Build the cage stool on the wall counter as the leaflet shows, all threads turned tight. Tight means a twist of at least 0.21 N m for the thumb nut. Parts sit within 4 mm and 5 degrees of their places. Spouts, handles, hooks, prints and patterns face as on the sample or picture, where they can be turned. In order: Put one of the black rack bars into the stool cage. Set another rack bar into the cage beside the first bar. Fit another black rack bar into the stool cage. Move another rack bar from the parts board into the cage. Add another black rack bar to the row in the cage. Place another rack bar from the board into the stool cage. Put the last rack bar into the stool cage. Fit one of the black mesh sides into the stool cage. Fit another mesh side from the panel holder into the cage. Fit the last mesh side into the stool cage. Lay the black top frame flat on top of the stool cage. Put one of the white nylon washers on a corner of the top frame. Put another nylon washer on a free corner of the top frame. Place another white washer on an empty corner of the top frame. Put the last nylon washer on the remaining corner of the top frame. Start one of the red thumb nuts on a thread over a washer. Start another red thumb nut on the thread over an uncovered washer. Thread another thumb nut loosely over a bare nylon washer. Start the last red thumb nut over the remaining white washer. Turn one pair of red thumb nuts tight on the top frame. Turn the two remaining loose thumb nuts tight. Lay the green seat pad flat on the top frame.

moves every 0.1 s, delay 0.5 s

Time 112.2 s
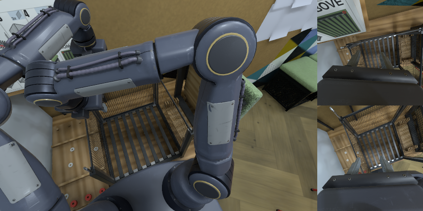C554 R446605323496593536599500510058e525536307 L438603376494598518600504509059e416555292

hold
hold
hold
hold
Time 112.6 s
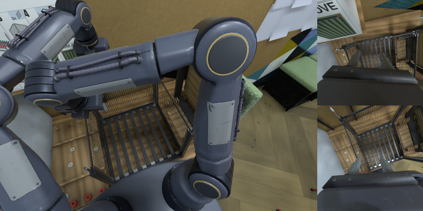C554 R446605323496593536599500510058e525536307 L440603378498598519599500510059e416557294

L500499498
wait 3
B500498500
B498494502
B495487504
B493480506
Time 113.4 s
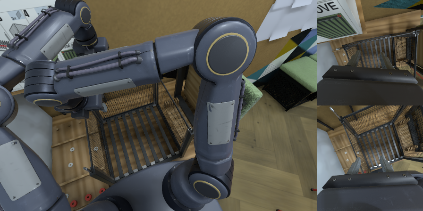C554 R446605323496593536599500510058e525536307 L440603378498598519599500510059e416557293

B491473507
B489466509
B487460511
B486454513
B484450514
